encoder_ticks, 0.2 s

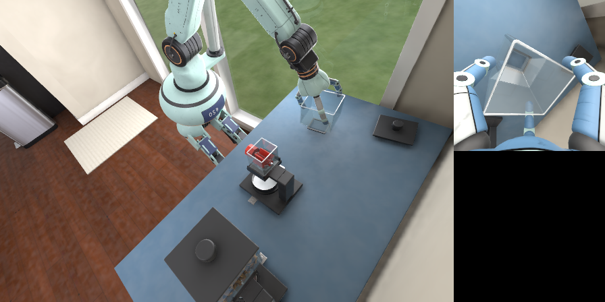R joints -8 19 109 20 24 -16, 499 118 111, 27 21 -94, 95 10 30, 118, tips 0 -68 146, 58 33 147, -57 33 147. Torso joints 175. Base. Camera 747 -443 686, -54 32 -78, 71 67 -22
1952,2267,3293,2274,2325,1861,118,0,-68,146,58,33,147,-57,33,147,175,0,0,2048

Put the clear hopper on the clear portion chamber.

1952,2267,3293,2274,2325,1861,99,0,-55,147,41,23,148,-40,23,147,175,0,0,2048
